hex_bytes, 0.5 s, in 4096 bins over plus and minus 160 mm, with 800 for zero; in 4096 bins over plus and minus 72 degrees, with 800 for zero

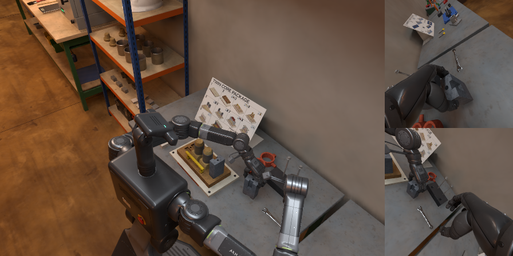R 373 1021 689, 0 100 0, 46 0 89, 50, tips 15 14 124, 23 79 126, 6 80 126, -10 40 66, -22 39 59. L 293 1223 903, 0 100 0, -74 0 67, 63, tips 15 -9 124, 24 -87 125, 6 -87 125, -9 -40 59, -21 -40 54. Base. Camera 2185, 0 69 72, 100 0 0

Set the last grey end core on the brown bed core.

8008078028008008007A28008008008008008008008008008008008008008008007DC8664A58007FE7927FA7FF7F07FC8008008008008008007FB7EF7E57FB7ED7E8800800800
